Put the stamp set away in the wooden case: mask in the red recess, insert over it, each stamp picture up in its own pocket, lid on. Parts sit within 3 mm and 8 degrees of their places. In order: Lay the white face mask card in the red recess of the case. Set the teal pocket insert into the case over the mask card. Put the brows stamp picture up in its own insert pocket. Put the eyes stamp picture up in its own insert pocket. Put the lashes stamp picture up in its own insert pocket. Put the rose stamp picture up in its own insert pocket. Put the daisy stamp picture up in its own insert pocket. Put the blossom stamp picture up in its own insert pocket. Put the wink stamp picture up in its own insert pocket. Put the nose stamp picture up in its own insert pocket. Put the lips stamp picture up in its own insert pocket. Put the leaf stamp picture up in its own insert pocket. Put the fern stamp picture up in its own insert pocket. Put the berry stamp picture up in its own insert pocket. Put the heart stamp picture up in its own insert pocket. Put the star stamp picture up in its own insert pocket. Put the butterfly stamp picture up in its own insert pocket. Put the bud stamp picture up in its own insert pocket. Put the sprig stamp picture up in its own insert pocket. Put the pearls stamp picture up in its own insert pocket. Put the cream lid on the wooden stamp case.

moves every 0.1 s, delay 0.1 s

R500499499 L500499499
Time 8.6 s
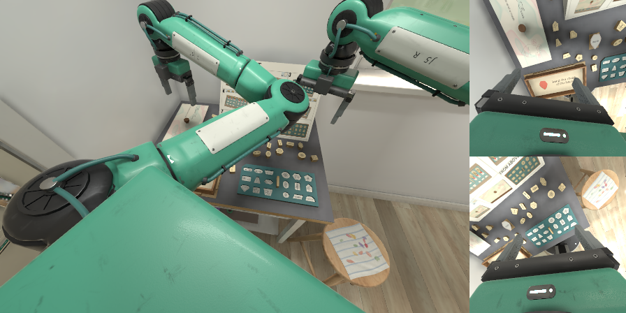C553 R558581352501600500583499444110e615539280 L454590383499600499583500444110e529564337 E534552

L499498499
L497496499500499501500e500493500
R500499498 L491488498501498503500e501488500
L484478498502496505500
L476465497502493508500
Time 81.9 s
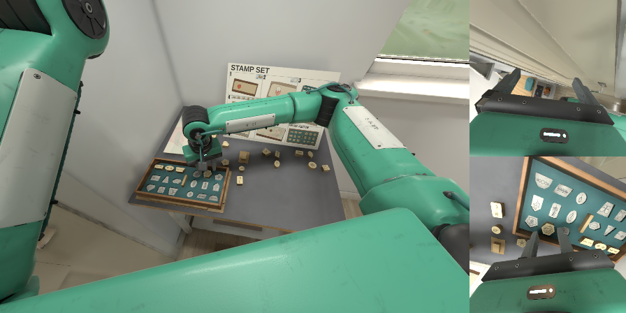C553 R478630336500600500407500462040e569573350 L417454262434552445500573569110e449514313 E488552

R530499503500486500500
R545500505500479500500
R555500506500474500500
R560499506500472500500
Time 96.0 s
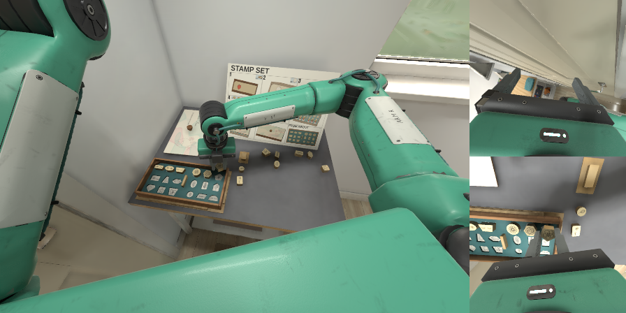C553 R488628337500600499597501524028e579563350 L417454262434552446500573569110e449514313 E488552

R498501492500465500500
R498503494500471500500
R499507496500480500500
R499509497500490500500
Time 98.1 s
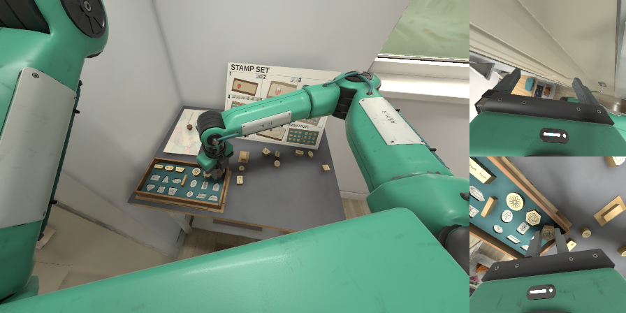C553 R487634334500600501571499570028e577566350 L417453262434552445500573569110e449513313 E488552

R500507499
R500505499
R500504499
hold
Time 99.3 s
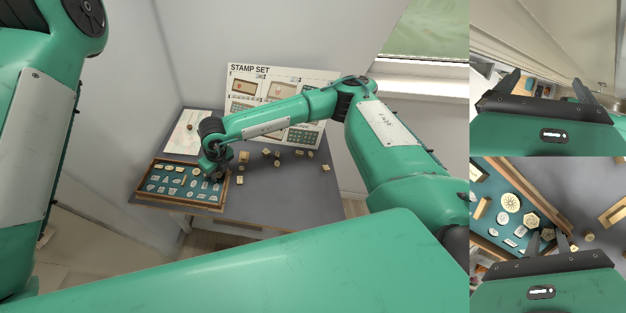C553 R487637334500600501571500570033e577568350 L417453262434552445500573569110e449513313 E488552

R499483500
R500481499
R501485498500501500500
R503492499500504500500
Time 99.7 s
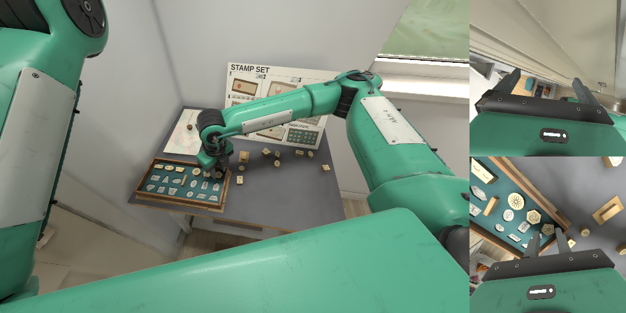C553 R487630334500600501572500570033e578564350 L417453262434552445500573569110e449513313 E488552

R509498498500510500500
R516500497500519500500
R524500496500528500500
R529499496500534499500e529498494
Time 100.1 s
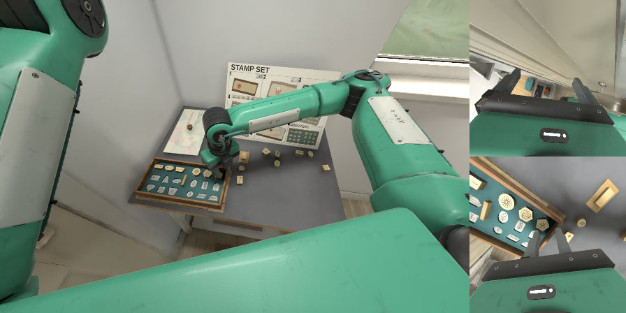C553 R494629333500600501588500548033e584564349 L417453262434552445500573569110e449513313 E488552

R530500496499535499500
R526502496499531500500
R520505497500524500500
R512511497500514500500
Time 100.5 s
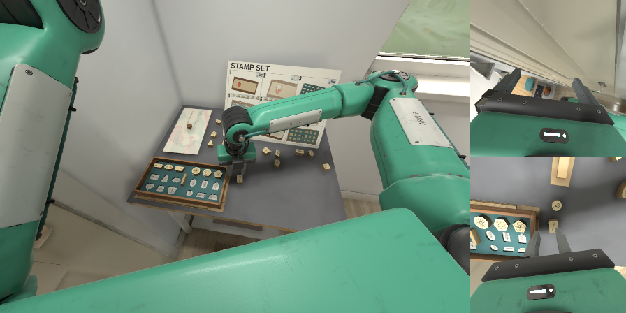C553 R505629332500600500600500505033e596564345 L417452262434552445500573569110e448512313 E488552

R505512498500506500500
R501508499
R499503499
R499501499
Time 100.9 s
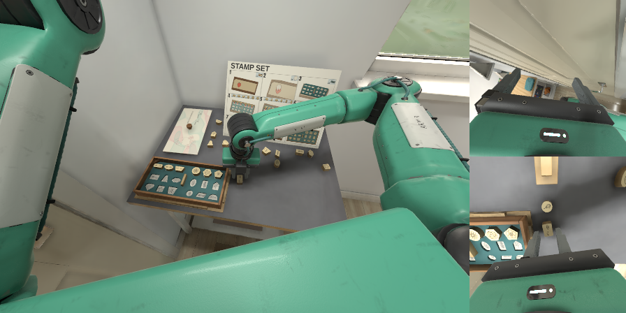C553 R506633332500600500600500499033e597566345 L417452262434552445500573569110e448512313 E488552

hold
hold
hold
R500503499
R500508499500499499500
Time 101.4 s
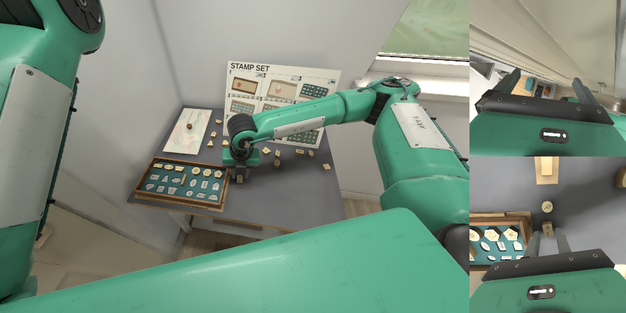C553 R506634332500600500600500499033e597566345 L417452262434552445500573569110e448512313 E488552

R500511499
R500512499
R500509499
R500505498500500500483
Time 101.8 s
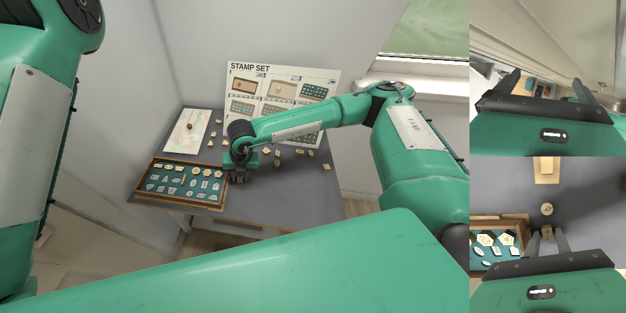C553 R506639332501600500600499500033e596569345 L417452262434552445500573569110e448512313 E488552

R499501499
hold
hold
hold
R500494499500500500494
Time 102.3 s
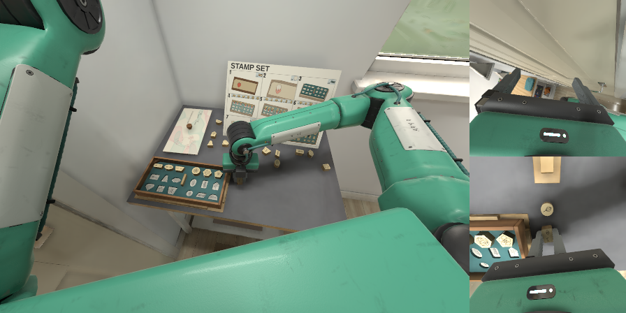C553 R506639332501600500600499500020e596569345 L417452262434552445500573569110e448512313 E488552

R500487499
R500476499
R499468499
R496472499500498500500
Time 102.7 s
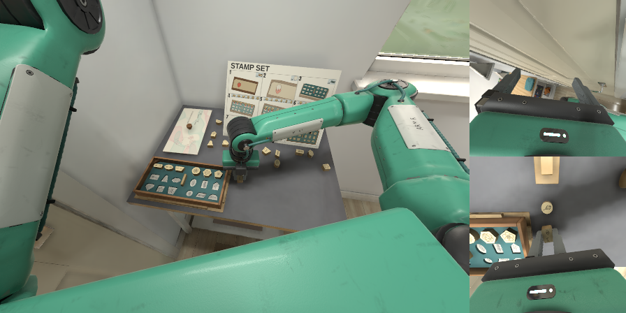C553 R506632332501600500600499500020e597565345 L417452262434552445500573569110e448512313 E488552

R489483499500495500500
R474492500500487500500
R460497500500480500500
R446500500501473500500e446498514
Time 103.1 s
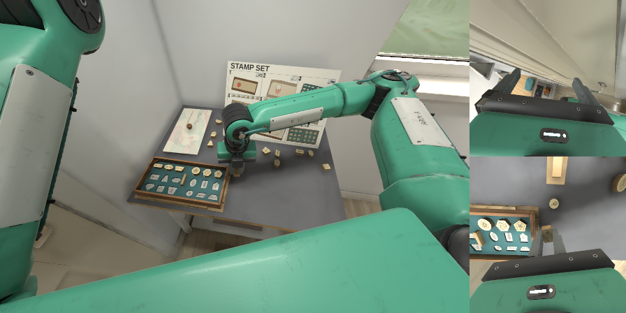C553 R499626332501600500599500514020e586563348 L417452262434552445500573569110e448512313 E488552

R439500500501469501500
R436499500500467501500
R437498501500468501500
R437499501501468501500
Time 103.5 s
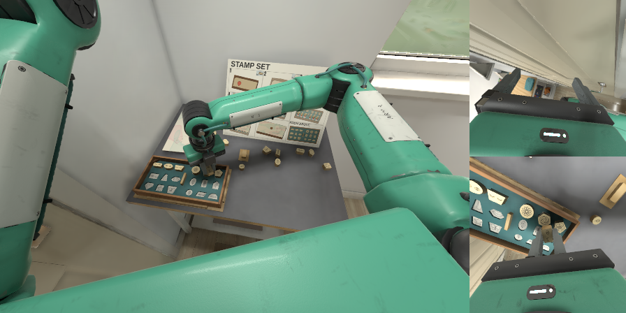C553 R473624333501600500583500556020e560561351 L417450262434552446500572569110e449511312 E488552

R436499501501468501500
R436499501501467501500
R438500501501468501500
R444501501501471501500
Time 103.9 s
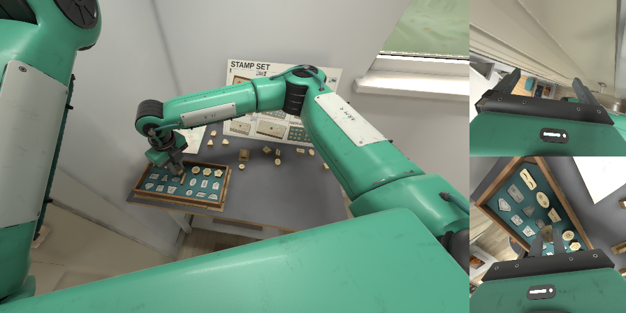C553 R446624333501600500547500588020e534562347 L417450262434552446500572569110e449511312 E488552

R453503500500475501500
R470506500500484501500
R485509501501492501500
R496508501
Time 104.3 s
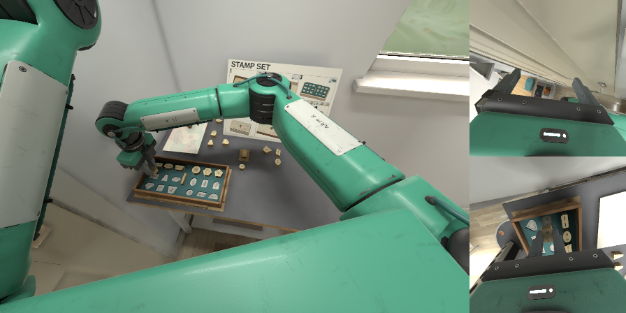C553 R429627333501600500518500598020e520564342 L417450262434552446501572569110e449511312 E488552

R500504500
R501501500500500500500
hold
hold
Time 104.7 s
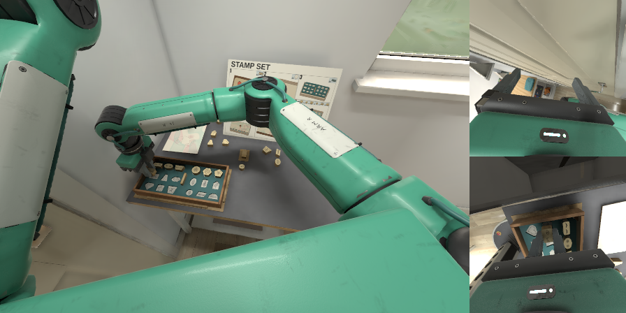C553 R428629334500600500516500599020e520565342 L417450262434552446500572569110e449511312 E488552

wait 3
R502499500
hold
hold
R501499499
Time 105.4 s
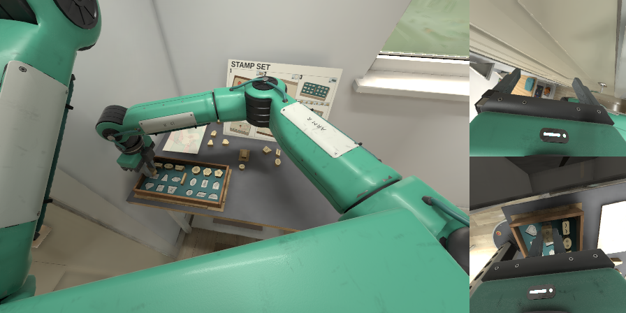C553 R428629334500600500516500599020e520565342 L417450262434552445500572569110e449511312 E488552

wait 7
R501501499
R501503499
R501506499
R501508499
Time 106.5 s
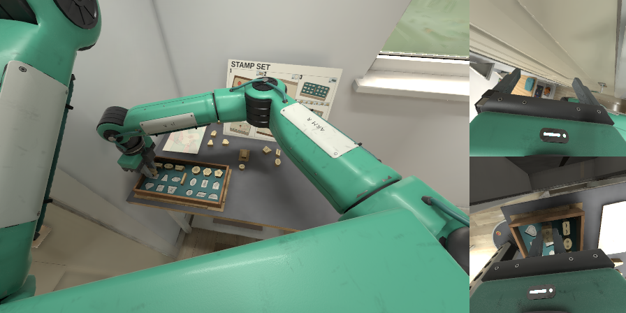C553 R428630334500600500516500599020e520566342 L417450262434552446500572569110e449511312 E488552

R500508499
R500507499
R501505499
R501504499
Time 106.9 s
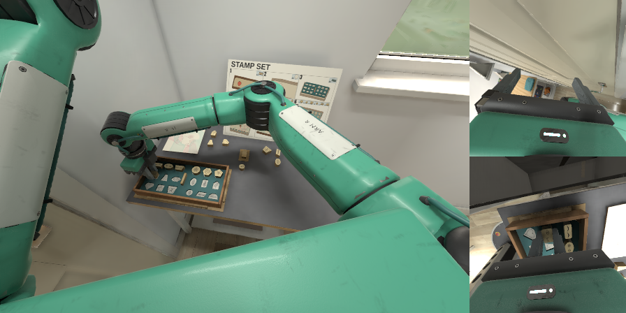C553 R428634334500600500516500599020e520567342 L417450262434552445500572569110e449511312 E488552

hold
hold
hold
R501500499500500500510
R501500499500500500507
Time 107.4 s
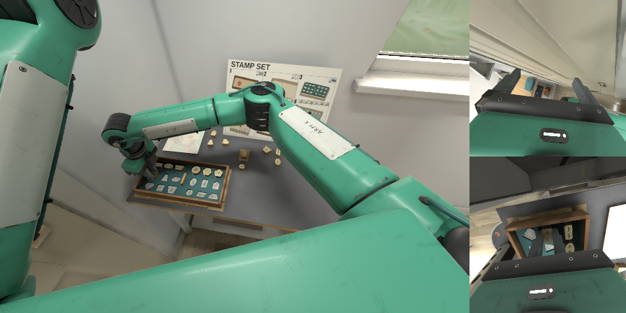C553 R428634334500600501516499599020e520568342 L417450262434552446500572569110e449511312 E488552

hold
hold
R500495500
R500488500
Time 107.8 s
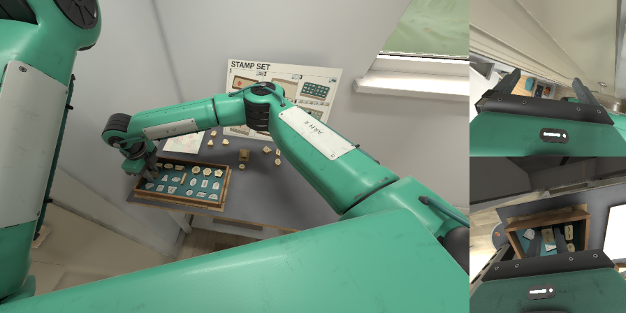C553 R428634334501600500516500599027e520568342 L417450262434552445500573569110e449511312 E488552

R501482500
R501481499
R502486500500502500506
R504493502500504500500
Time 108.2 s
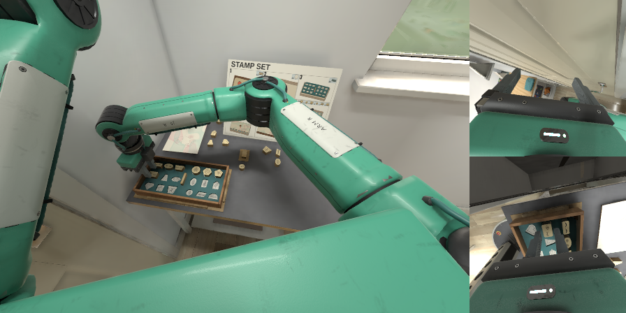C553 R428627334500600500517499599033e520564342 L417450262434552445500572569110e449511312 E488552

R511497508500511500500
R521499516500521500500
R530499524500530500500
R536500529500536500500
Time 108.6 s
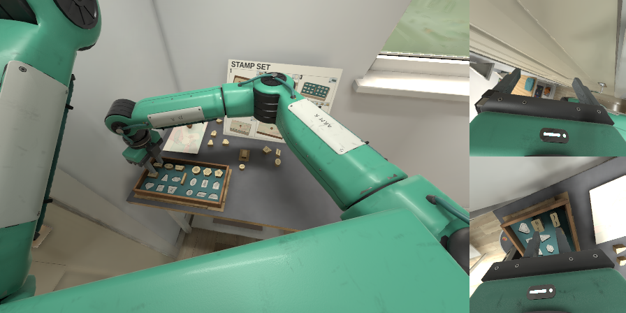C553 R438627342500600500550499586033e529563346 L417450262434552445500573569110e449511312 E488552

R539499531500538500500
R540499532500539500500
R540499532500540500500
R539500532500541500500
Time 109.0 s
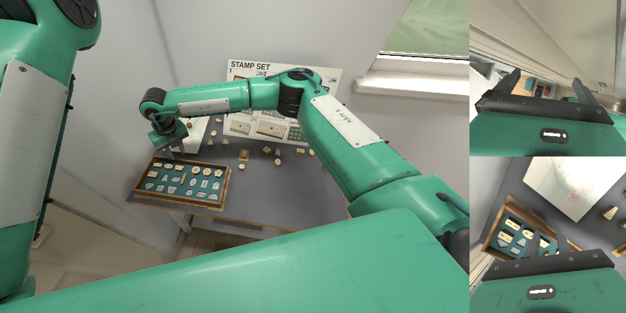C553 R453627354500600500586500550033e545563350 L417450262434552445500573569110e449511312 E488552

R539501532500540500500
R539502531500539500500
R537506529500537500500
R533510526500534500500
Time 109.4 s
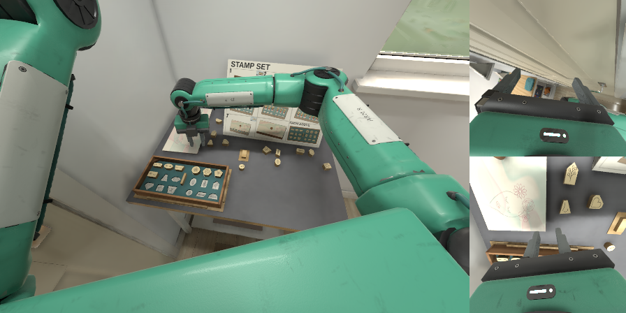C553 R469628368500600501600500494033e561564351 L417450262434552445500573569110e448511312 E488552

R524511520500525500500
R514508512500515499500
R506504504500507499500
hold
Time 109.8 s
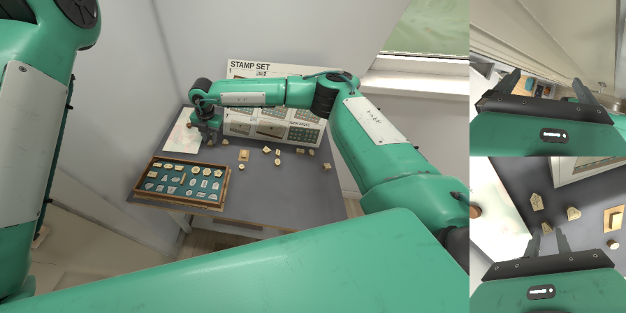C553 R476632374500600500595500468033e566566351 L417450262434552445500573569110e448511312 E488552

hold
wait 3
R499499499
hold
R499499499
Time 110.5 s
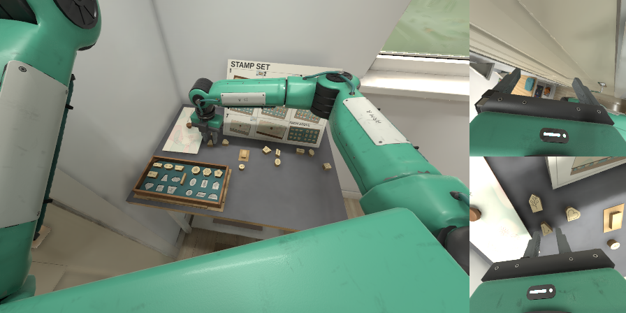C553 R476632374500600500595500468033e566566351 L417450262434552445500573569110e448511312 E488552

hold
hold
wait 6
R500503498
R501507498
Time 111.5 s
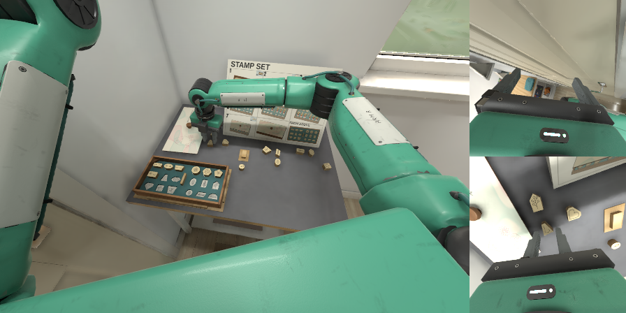C553 R476633374500600500595500468033e566566351 L417450262434552445500573569110e448511312 E488552

R501510498500499500500
R501510499
R500507499
R499503499500500501484
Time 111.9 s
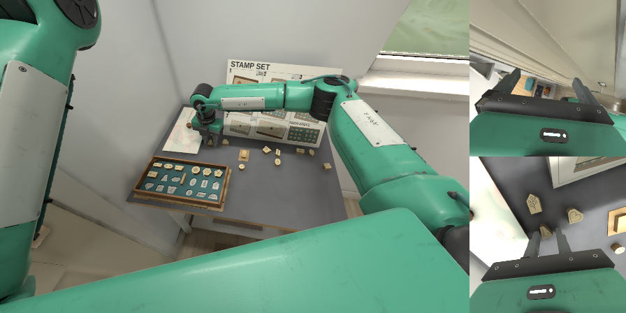C553 R476637374500600500595500469033e566568351 L417450262434552445500573569110e448511312 E488552

R499501499
R500500499500500500500
hold
R500499499
R498495497500500500494
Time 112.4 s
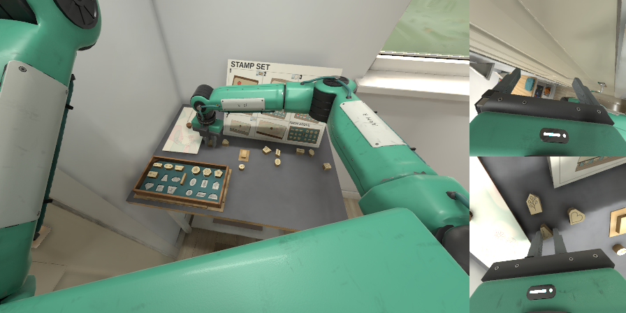C553 R476637374500600500595500469022e566569351 L417450262434552445500572569110e448511312 E488552

R495488493500501500500
R486476483500502500500
R478468473500502500500
R470472464500503500500
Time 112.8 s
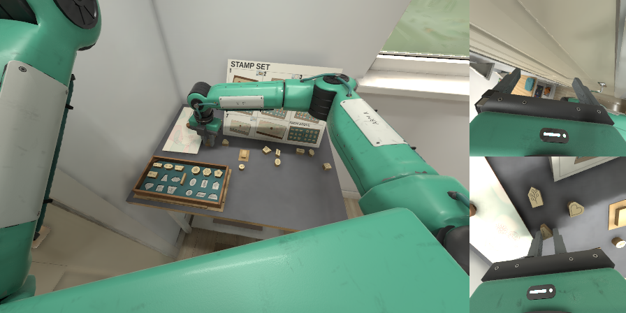C553 R472630369500600500594500467022e562565351 L417450262434552445500573569110e448511312 E488552

R464482458500504500500
R462492455500504500500
R462497455500503500500
R462499455499504500500
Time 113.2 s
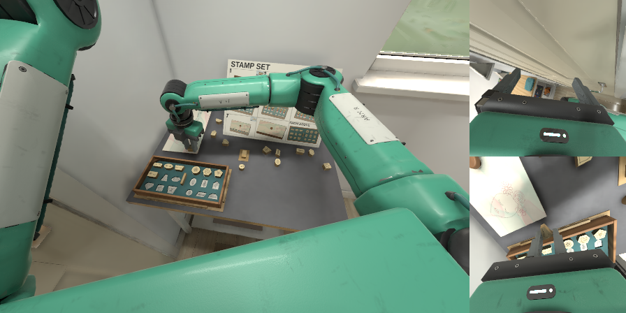C553 R457624351500600500593500462022e548563350 L417450262434552445500573569110e449511312 E488552

R463499456499504500500
R468501461500503500500
R474503469500503500500
R483507479500502501500
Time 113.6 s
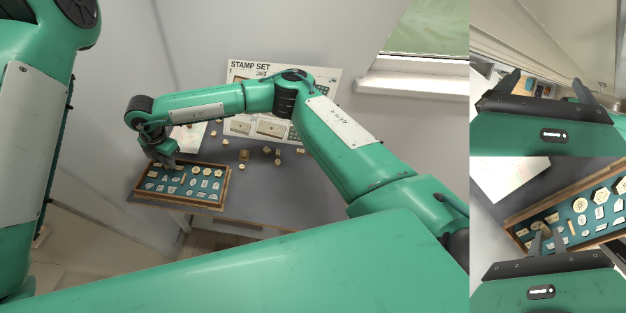C553 R442625334500600500591500458022e532564347 L417450262434552446500572569110e449511312 E488552

R492509489
R498508496
R500504499
hold
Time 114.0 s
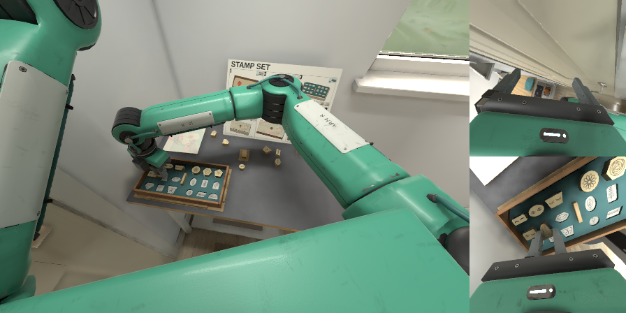C553 R439628330500600500590500456022e530566346 L417450262434552445500573569110e449511312 E488552

R501500499
hold
hold
hold
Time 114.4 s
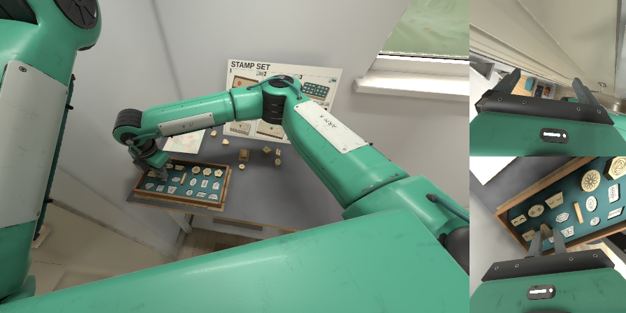C553 R439629330500600500590500457022e530566346 L417450262434552445500573569110e449511312 E488552

hold
R501499500
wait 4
R501499499
hold
hold
hold
R500501499
R500503499
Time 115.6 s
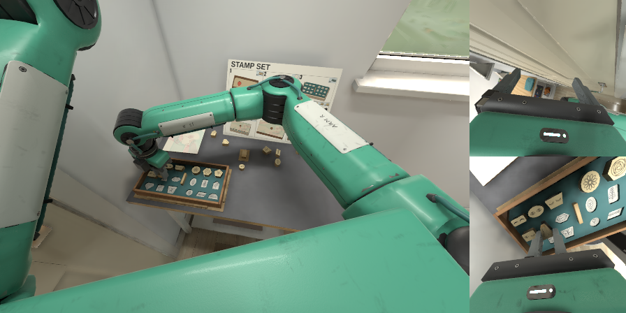C553 R439629330500600500590500456022e530566346 L417450262434552445500572569110e449511312 E488552

R500505499
R501507499
R501507499
R501507499
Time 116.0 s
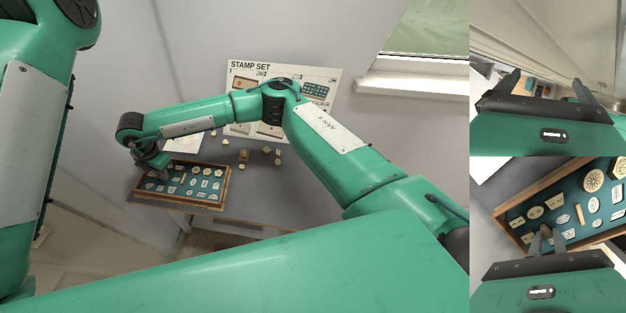C553 R439632330500600500590500457022e530568346 L417450262434552445500573569110e449511312 E488552

R500505499
R500504499
hold
hold
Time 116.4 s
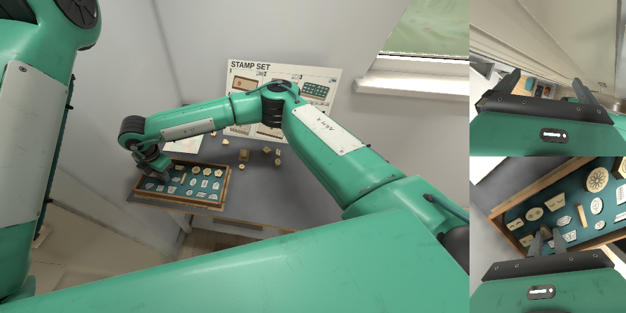C553 R439634330500600500590500456022e530569346 L417450262434552445500572569110e449511312 E488552

hold
R501499499500500500510
R501499499500500500507
hold
hold
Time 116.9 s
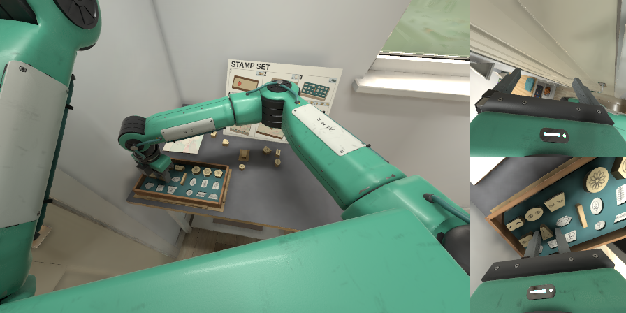C553 R439634330500600500590500457029e530569346 L417450262434552445500573569110e449511312 E488552

R500495500
R500489500
R503484500
R507482500
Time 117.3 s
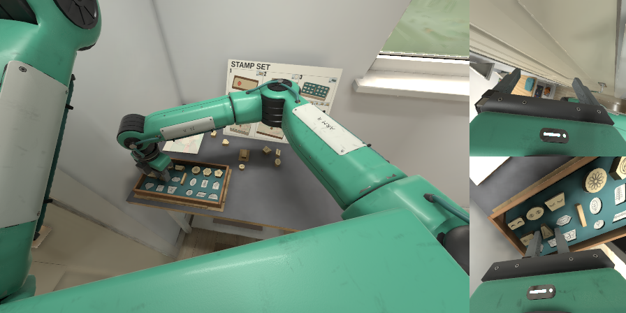C553 R439631330500600500590500457029e530567346 L417450262434552445500573569110e449511312 E488552

R517485503500499500497
R531492506500498500500
R545498510500497500500
R556499512500496500500
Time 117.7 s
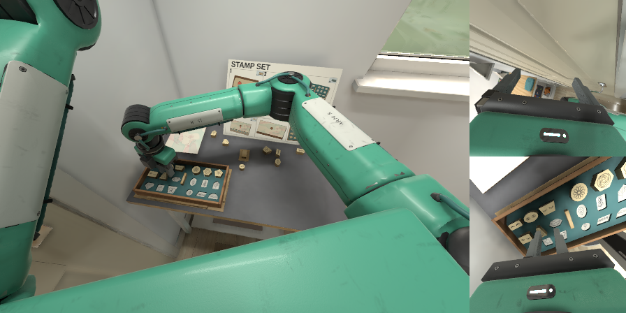C553 R448626332499600500591501458026e543564350 L417450262434552445500572569110e449511312 E488552

R561499513500495500500
R562499513500495499500e562494504
R562500513500496499500e561494499
R562499513500496499500
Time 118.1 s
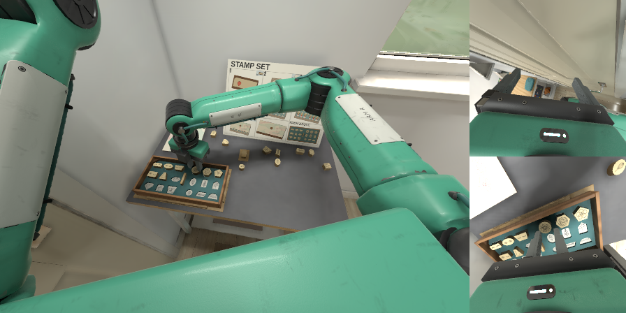C553 R474625338499600500594501465026e569561351 L417449262434552445500573569110e448510312 E488552

R561499513500496499500
R561501512500495499500
R560499513500495500500
R561499513500496500500
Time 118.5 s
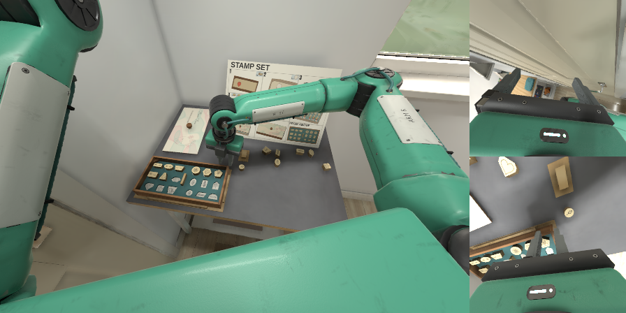C553 R500627344499600500596501471026e596562345 L417451262434552445500573569110e448511312 E488552

R561499513500496499500
R560499513500496499500e554495471
R560499513500496499500e551494468
R560499513500496499500
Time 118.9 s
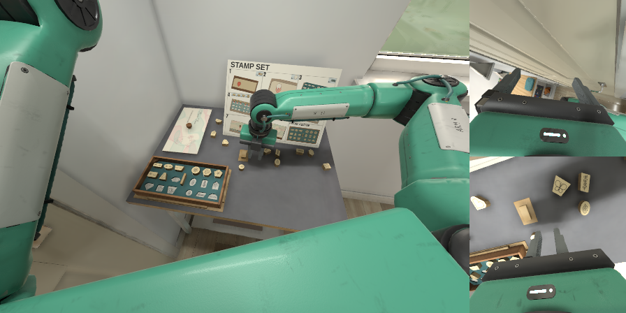C553 R527626350499600500597501477026e620560332 L417450262434552445500573569110e448511312 E488552

R561499513500495499500
R560499513500495499500
R561500513500496499500
R560502512500496499500
